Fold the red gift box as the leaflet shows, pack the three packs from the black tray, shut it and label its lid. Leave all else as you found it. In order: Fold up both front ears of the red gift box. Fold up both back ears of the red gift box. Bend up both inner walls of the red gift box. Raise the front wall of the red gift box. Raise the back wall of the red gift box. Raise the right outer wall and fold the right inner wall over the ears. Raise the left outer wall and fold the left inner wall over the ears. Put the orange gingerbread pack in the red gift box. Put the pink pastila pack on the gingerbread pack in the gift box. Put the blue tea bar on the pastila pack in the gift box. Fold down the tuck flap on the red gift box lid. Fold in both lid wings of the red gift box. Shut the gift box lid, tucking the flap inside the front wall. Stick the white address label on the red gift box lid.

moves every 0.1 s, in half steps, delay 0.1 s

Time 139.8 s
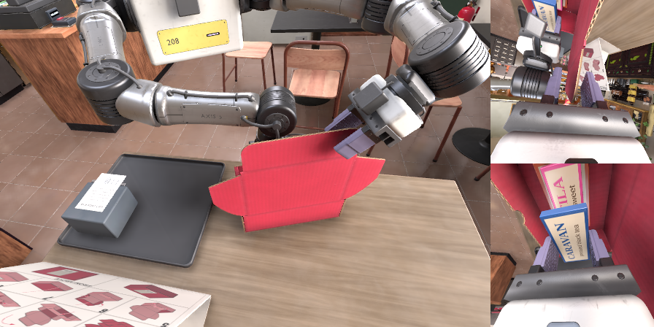C546 R506619350489599499515501401052e431563364 L533578332429571494515506401035e578552416

R516560502
R503550500
R498534499
R498518499
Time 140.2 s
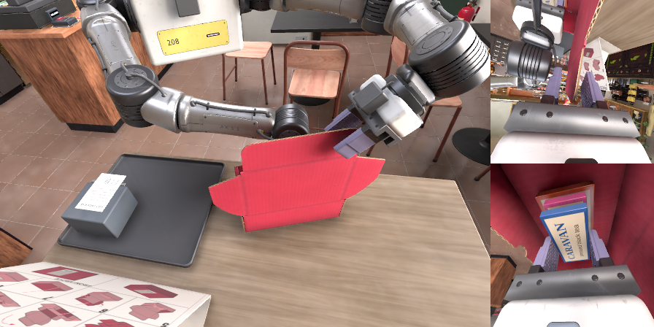C546 R511630351489599499515500401052e438570369 L533577332429571494515506401035e578552416

hold
hold
R500502500500500500510 L500500500500500500465
hold
hold
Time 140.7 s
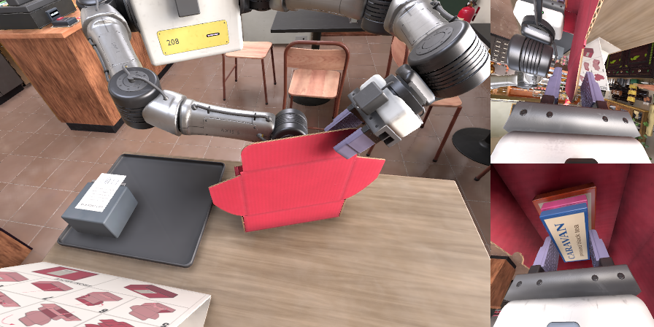C546 R511632351489599498515500401053e438571369 L533577332429571494515506401035e578552416

hold
hold
hold
hold
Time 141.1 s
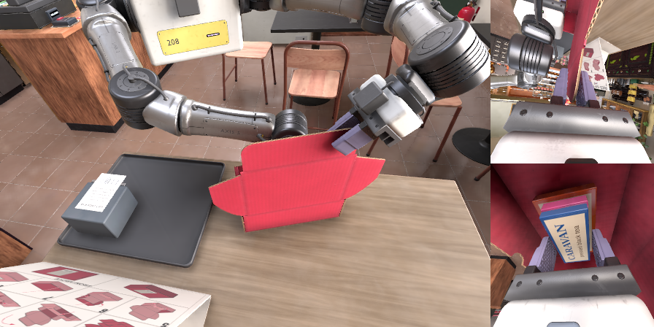C546 R511632351489599498515500401062e438571369 L533577332429571494515506401013e578552416

hold
hold
hold
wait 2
R498488499
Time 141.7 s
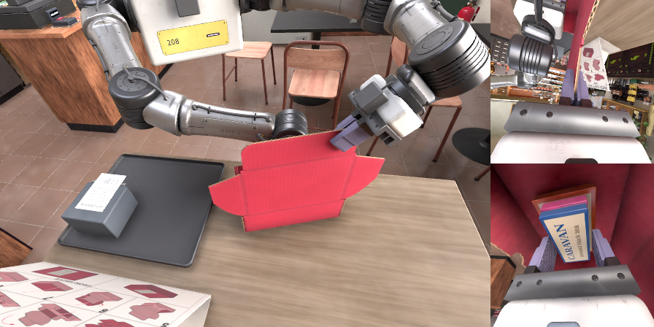C546 R511632351489599498515500401062e438571369 L533577332429571494515506401002e578552416

R496464499
R491448498 L500500500
R483448499
R467464500503500490500
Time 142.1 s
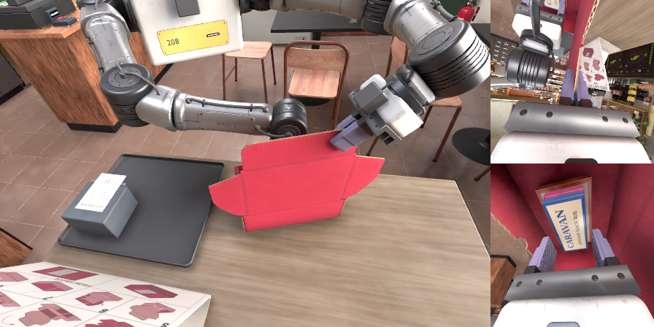C546 R510624351489599498515500401062e436568367 L533577332429571494515506401002e578552416

R448480502505500471500e392500459
R426492503506500457500
R415498505508500451500
R417504506509500449500
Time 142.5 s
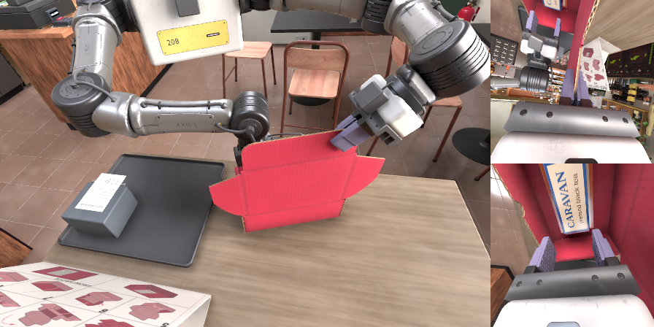C546 R498620351512599501515499401062e416567360 L533577332429571493515506401002e578552416

R424508506510500452500
R438514505507500462500
R459522504
R483530502 L500502503491500498500
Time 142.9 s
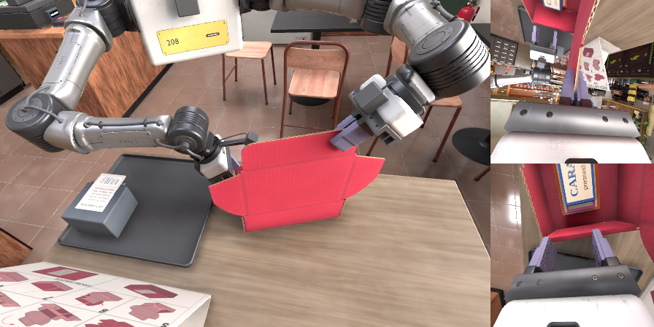C546 R483622352541591506515500401062e385577361 L533577332429571493515505401002e578552416

R496534502 L499502507475500496500
R497528500 L500504510464498494500
L499506512459500494500
R497524500500500503500 L497508513452500493500
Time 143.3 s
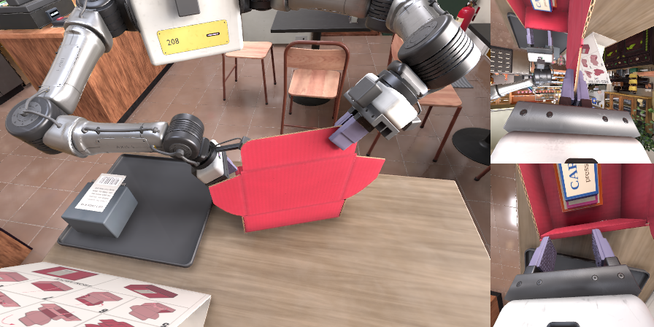C546 R482625352543590506515500401062e382580362 L533577334431570480515486402002e583553421

L498510516442500490500
L498512516435500489500e538524568
L498516516432500490500e534524567
R496524502 L497516513430500489500
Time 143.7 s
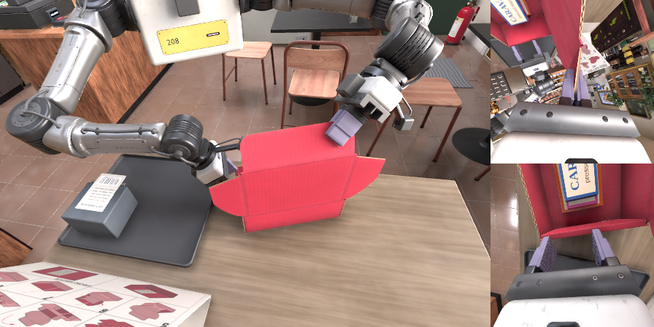C546 R482625352544589507515500401062e381580362 L533579337436557448512441420002e592558437

L497518513430500489500
L499518512432500490500
L498518509433500488500
L498518506437500489500
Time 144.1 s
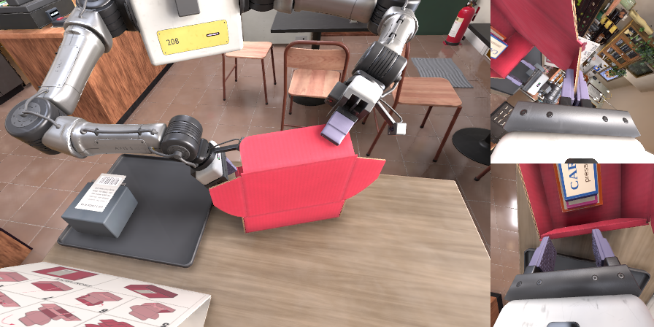C546 R482625352544589507515500401062e381580362 L532582339439534428507412453002e595564446

L498514503448500492500
L500512500454500494500
L500510497454498494500
L500510497452498493500
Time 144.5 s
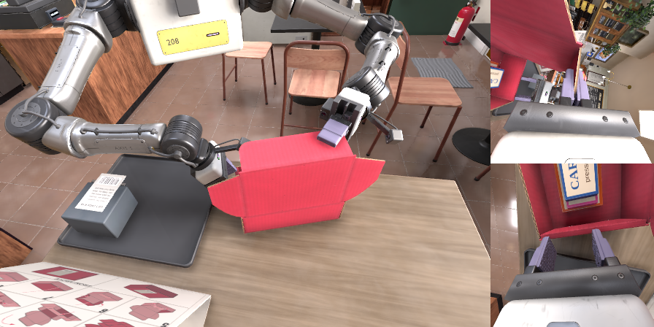C546 R482625352544589506514500401062e381580362 L532585340439508421501401489002e592581452

L502510497452496493500
L504512495447496494500
L506514492439494493500e364638492
L506516492431494494500e349618476
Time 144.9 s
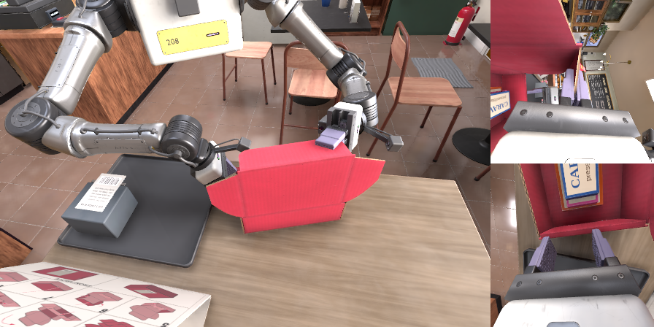C546 R482625352544590506514499401062e381580362 L531587340437484424495403524002e576610454

L507516491428492494500
L506510492442492496500
L504504495472492501500
L503498500490492503500
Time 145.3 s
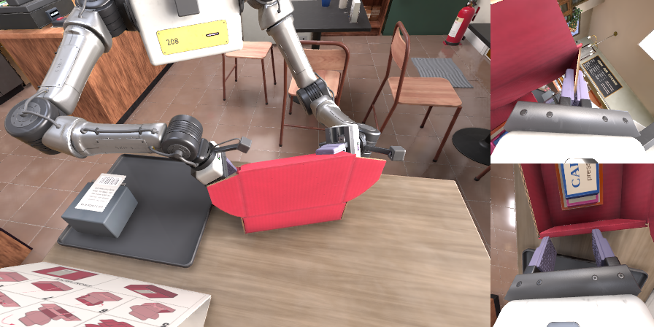C546 R482625352544590505516498401062e381580362 L532591339436457437491422562002e550627448

hold
hold
R498516506502502507460 L500496500501498506522
R498494506502502507460 L498488503527498508500
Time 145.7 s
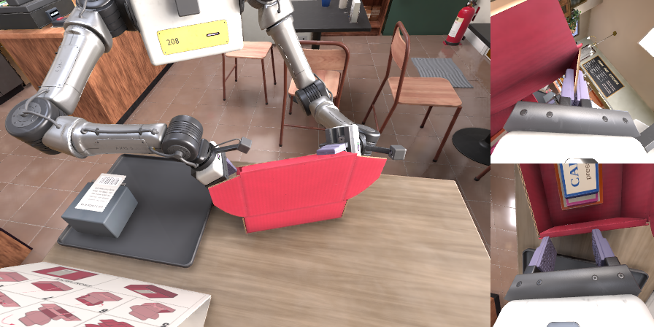C546 R482625352544590506516499401062e381580362 L532591339437457436490422562002e548628447

R496470505502502507460 L498480506553498511500
R500462500e502472491 L499478507566496513500e636418541
R501468493500502500460e498476493 L501480506567498512500
R497480488505510497460 L504484511563500511500
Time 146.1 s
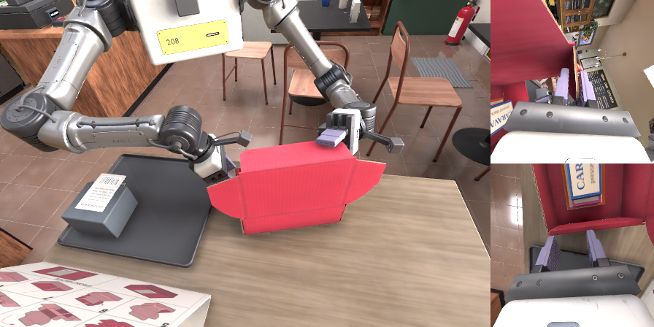C546 R481620352541591506515500401041e382577361 L532587340440480423496404528020e566619453

R491484485509518495463 L508488516559500508500
R488486483512524494500 L520486526558500507500e595336508
R487482477512526491500 L539474541559498508500e570356527
R485480473513530490500 L550470552557498509500e549388544
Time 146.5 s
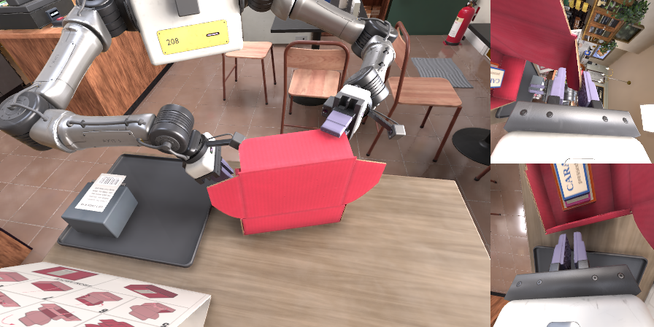C546 R480616349546589506501507400005e379576361 L535583344440510420502401486024e592586455

R484480475516530490500 L551470548549500508500
R481482475516530490500 L548482533532508497500
R483480474515530491500 L544500512506524477500
R484480472515530491500 L541518496487538465500
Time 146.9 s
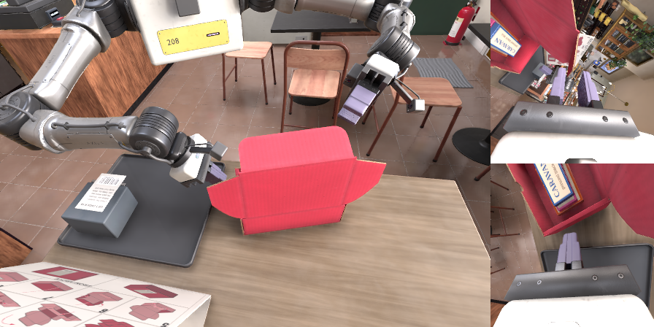C546 R476611343554584504478519404000e372576363 L547578352437534430496409459024e599569463

R485480473515530491500 L540530485481544460500
R485480473516530490500 L540536481479546458500
R485480473516530490500 L542538479479546458500
R484480472515530491500 L542538479479544458500
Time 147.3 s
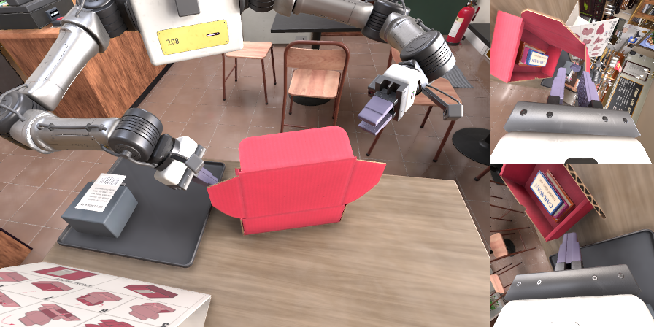C546 R473607337561579501459532415000e368577364 L555585349428545447459411480024e596574454

R485482473515530491500 L542538479481542457500
R485480473513530490500 L540538481479542456500e485492450
R484480475515530491500 L540538481481544457500
R485480473515530491500 L539534480479544458500
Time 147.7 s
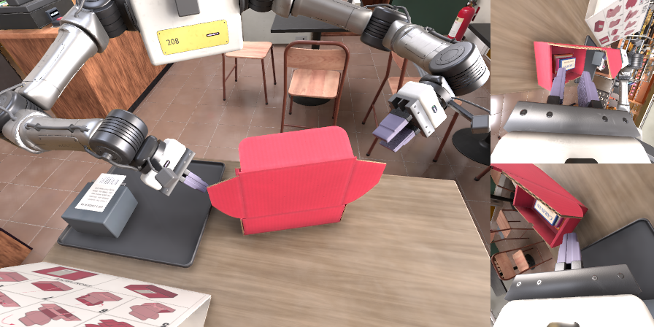C546 R469602332566575495444544429000e364576365 L564593345430560462432427510024e592574444

R491482470516530490500e489492501 L537532476479544458500
R500484464512524491500 L525526471484534465500
R515486455 L510514462492518481500
R521490460 L498504463
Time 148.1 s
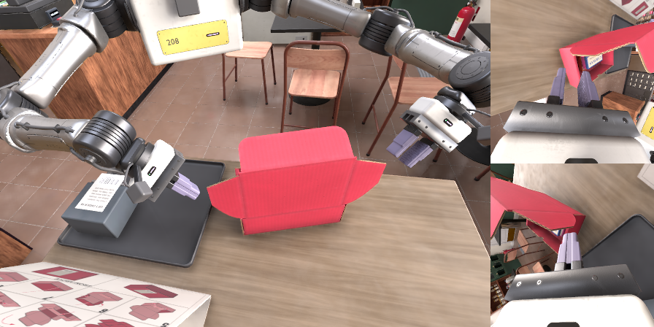C546 R469599325568572490436552443000e363575365 L569598340437572470423446535024e588573436

R512494479 L497502478
hold
R499502502
hold
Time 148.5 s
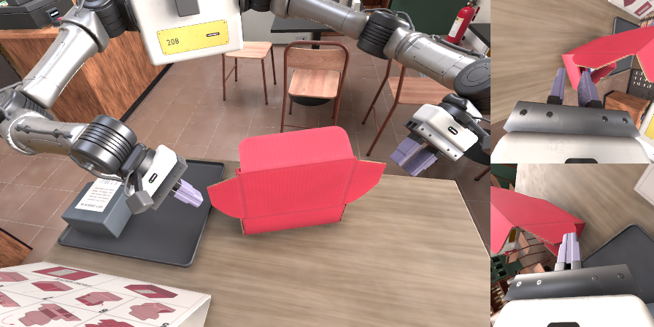C546 R471598321568572490436552443000e368575364 L569598336437572471423447535024e585572430

R503500500500502500500 L495500496498500499476
R503500500500504500500 L486500489498502499500
R504500501500504500500 L475500483500504500500
R504500501500504500500 L472500481500504500500
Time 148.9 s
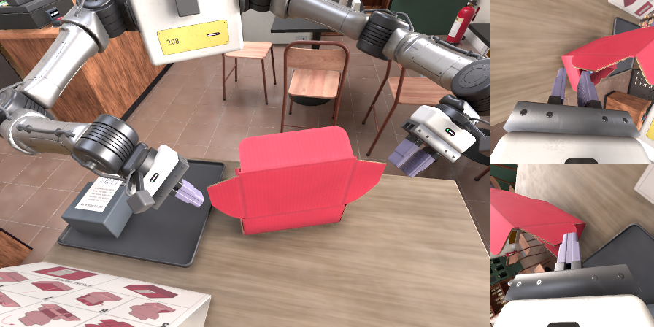C546 R471599321568572489435552444000e368575364 L567598335437572471423448536018e585572429

R507500501 L475500486500504500500
R509500505 L481500495
R510500513503504500500 L485500509502498501500
R509502525504508498500 L488500521504492501500
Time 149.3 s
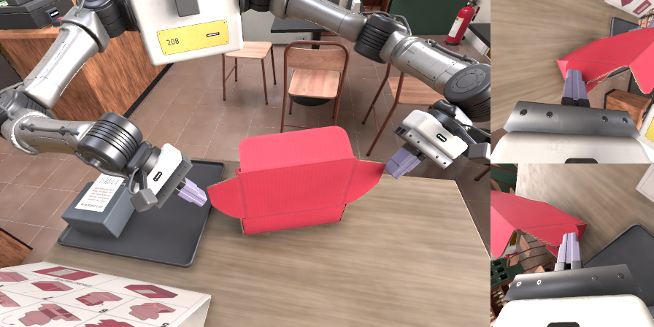C546 R473598322568572488434552445000e369575363 L562598332437572472424447538000e582573426

R507502533504514498500 L488502531506486502500
R505504542506520499500 L484502536506480502500
R511504547507524498500 L476502540506476505500
R523504548508526496500 L466502540506474505500e528500555
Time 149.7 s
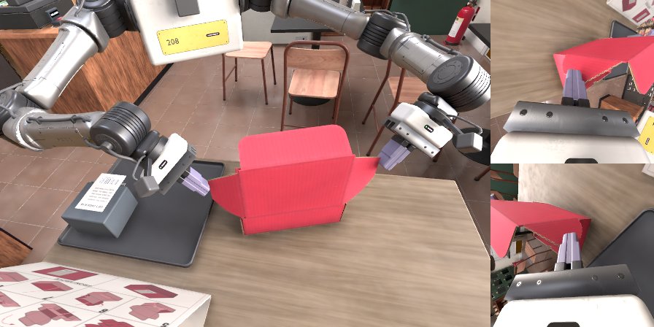C546 R474599329567572482429554455000e367576364 L560599339440573467420446526000e587574434

R534504544510522497500 L457502535506480505500e522494543
R543504539510510497500 L451504527508490506500e510500523
R546506529507504498500 L448504518508496506500
R547504521507506498500 L447504509506494505500
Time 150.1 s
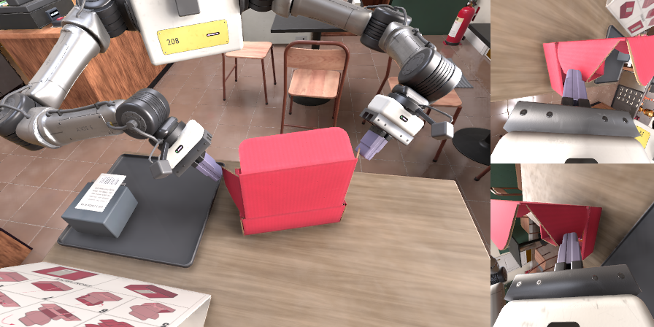C546 R482599338566572479425559468000e372578364 L551599346441572464420441513000e592574443

R525500504507506498500 L471500498505496504500
R482490478504498498500 L522490482503504502500
R448482449500492500500 L560482463502508501500
R443482430500494500500e460474502 L570484446
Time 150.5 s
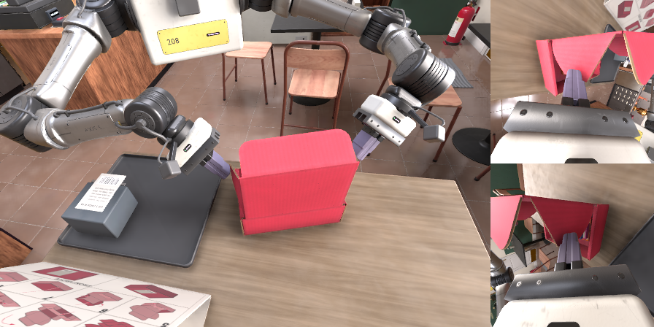C546 R481598336566572480426560471000e374579363 L551598344440572466421440511000e591574441

R464488429e484478498 L551488438
R498492435 L519490436
R527492453 L486492446
R544494473 L467494461
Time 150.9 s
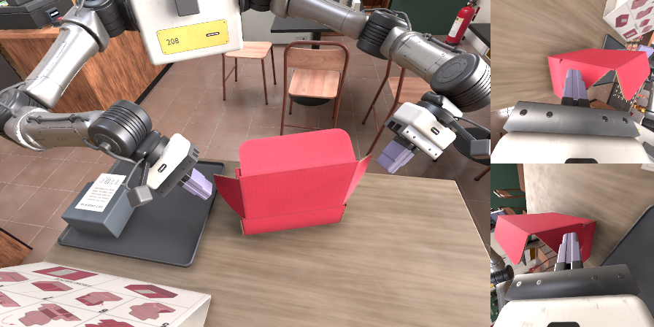C546 R477595322567572482426560469000e370575363 L559595332439572467422439513000e585572430

R540498488 L464498477
R522500497 L479500491
hold
R499500502 L499500502
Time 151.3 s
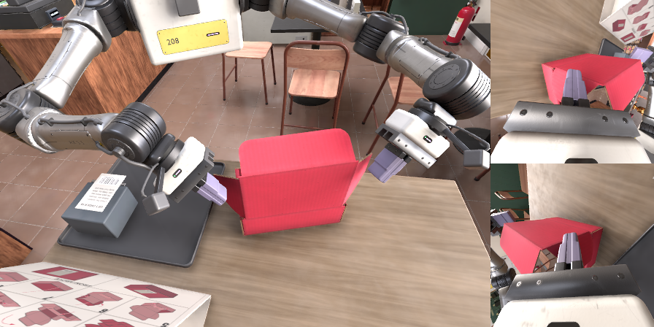C546 R483595319567572482426560469000e378574361 L553595328439572467421440512000e581572424

hold
R503500502 L495500503
R511500509 L485500506
R515500514 L477500510
R515500517 L477500513
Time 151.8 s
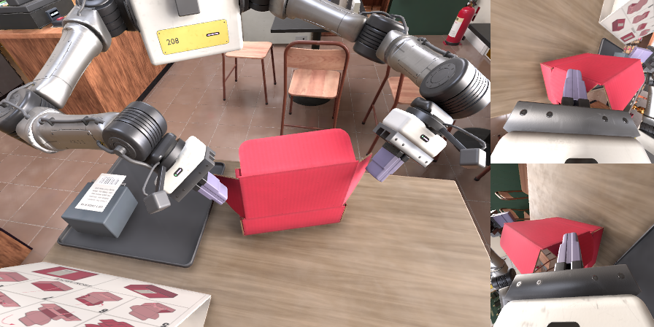C546 R484595321567572482426560469000e379574361 L551595329439572467421440513000e582573425

R515500514500504500500 L480500512500494500500
R517500514500512500500 L480500510500486500500
R519500512500516500500 L479500507502484501500e512498517
R520500510 L480500502e505496507
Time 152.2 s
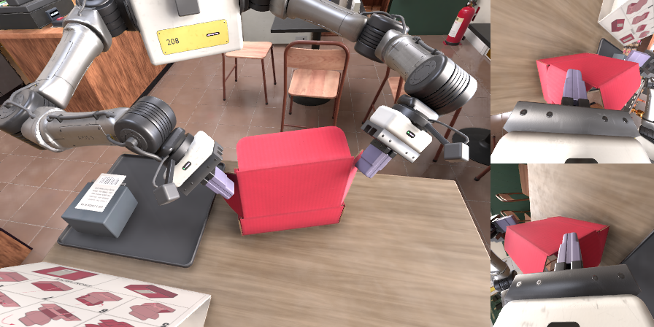C546 R487595323566572479425560472000e381574361 L548595331441572464420440509000e584573428

R519500505501502498500 L487500497
L488500496
L490500497499500502500
L491500498
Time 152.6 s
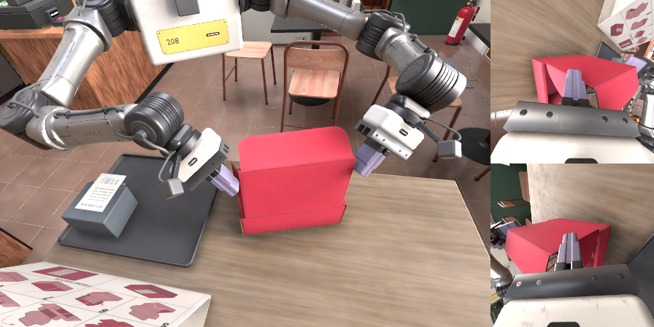C546 R489595324565573477424560476000e382574360 L546595331443573462420440505000e584573429

hold
R500500500 L501500496499504502500
R485500493500496497500 L519500489499510502500
R471500488498492499500 L537500486499514502500
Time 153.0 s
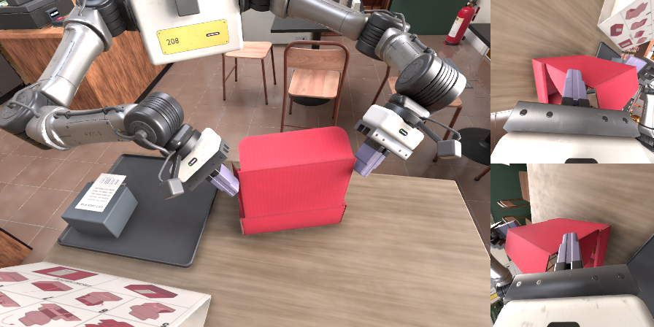C546 R488595324565573477424560475000e381575361 L547595331442572463421440507000e584573428

R462500483500492500500 L545500485500514500500
R467502487500494500500e472494503 L538500487500512500500
R482502494 L521500493
hold
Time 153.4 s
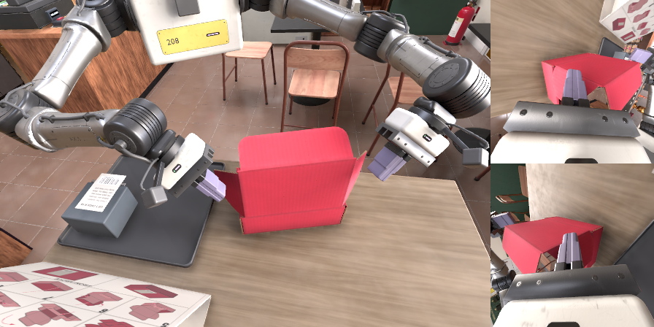C546 R482595321566572480425560471000e377574361 L554595328439572468422439514000e582572424

hold
hold
R512500514 L479502511
R523500529 L463502522
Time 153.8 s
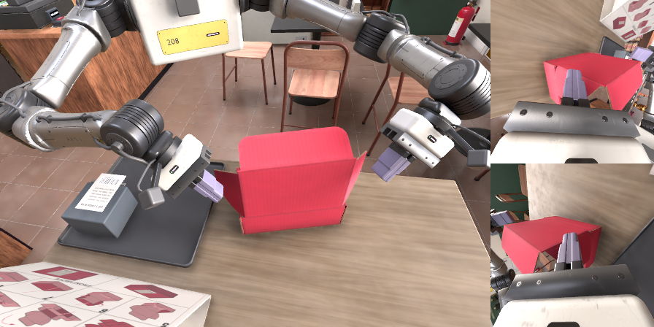C546 R481595321566572480426560471000e376574361 L555595328438572468422439514000e581572424

R525502530 L467504523
R518502519500502500500 L480502515
R516498512497510500500 L481498508496492499500
R519498512496516499500 L477496507493484499500
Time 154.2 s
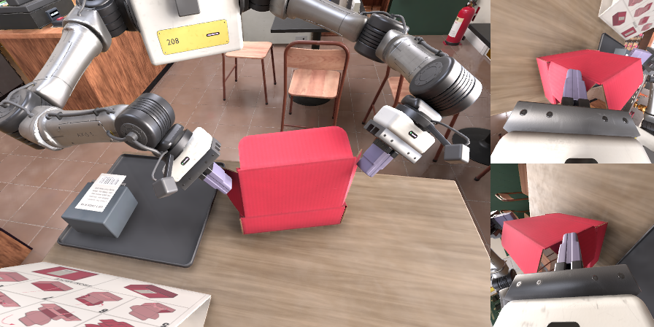C546 R485595326566572479425560472000e378574361 L549595332439572468422440514000e583573427

R520498510496512499500 L481498505497486500500
R516500505498506499500 L486498502499494502500
R512498501 L490498497
hold
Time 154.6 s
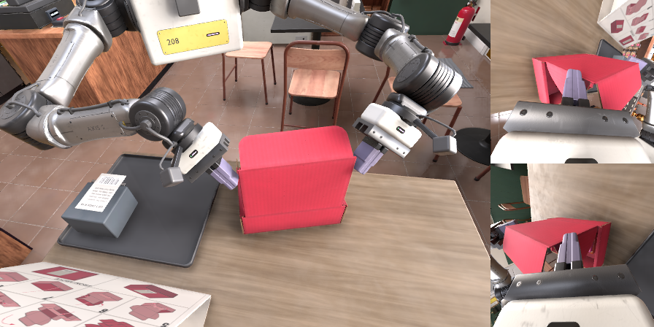C546 R488595328564572472423559476000e381575361 L546595333442572461420441509000e585574431

hold
hold
R505500509497500498500 L494500508497502500500
R504502521494498498500 L492502519494502501500e514498524
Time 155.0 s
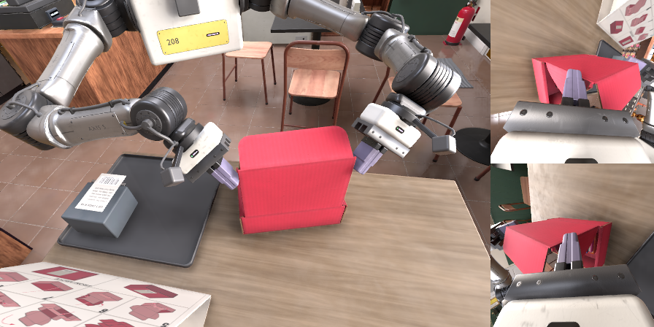C546 R488595328564572472423559477000e381575361 L545595333442572461420441509000e585574431

R503508538490498500500 L492508537490500500500
R501514551486500499500 L489514550486500499500
R500524561481500498500 L488524557484502498500
R501536564480498500500e490530513 L487534561481502498500
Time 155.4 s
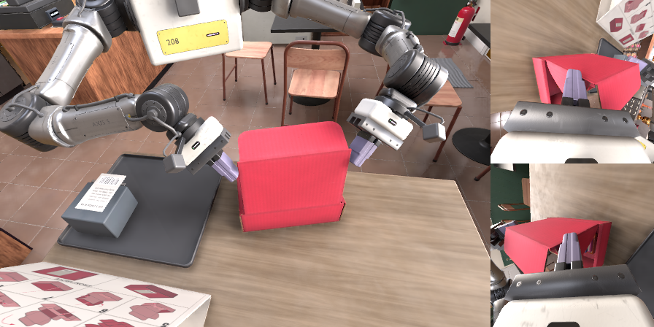C546 R488596334564569467423557472000e379577362 L545596339443569455419442513000e590574439

R500546561480498500500e496536515 L487544559480502497500
R502552555480498500500 L488550554480502497500
R501558547482500501500 L487556546481502498500
R503558538482500501500 L489558537481502498500
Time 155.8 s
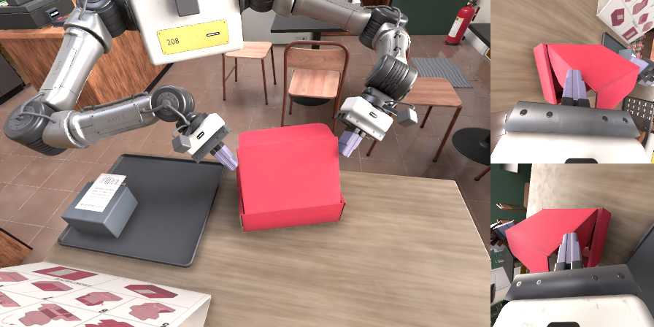C546 R487603346564563456424553463000e376584365 L544603351445563446418447522000e595577454

R505556529483498499500 L491556528482502496500
R506552522486498499500 L491550521485500496500
R505544514489500501500e503530515 L490542513488500499500
R505534509492500501500e504520511 L492534507490502500500
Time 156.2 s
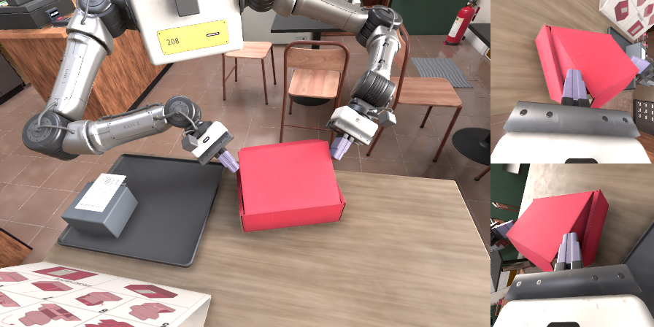C546 R486614353564557449423548457000e375594370 L543614358447557438416453528000e596580463

R506520505496498499500 L493520502
R504506501 L493506499
R505482494507498501500 L493482492509500502500
R505460487514500501500 L497462485515500504500
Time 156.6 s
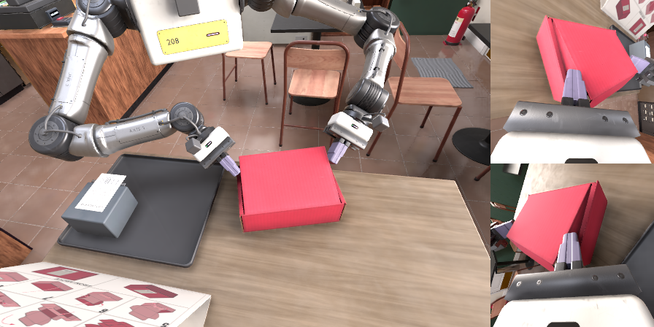C546 R486618354564555447423546455000e375596371 L543618359447555436416454530000e596581465

R507446478518500499500 L497446475518502504500
R508446473518498499500 L496446469518502504500
R504456475514498498500e502458478 L499458472515502504500
R496470482508498499500 L505472481510502503500
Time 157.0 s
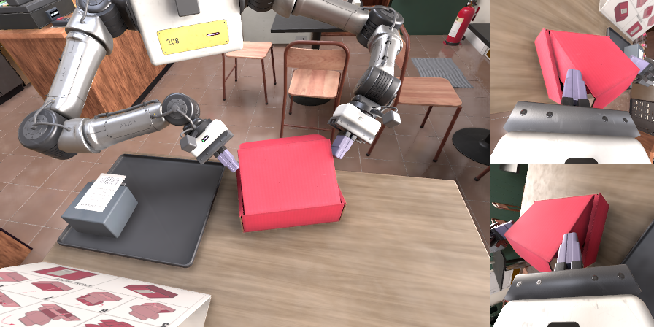C546 R486609350564561453423550461000e376590367 L544609355446561442417450525000e595579459

R483486489 L518488494
R472496493503500500500 L528496499
R478502498 L523502503
hold
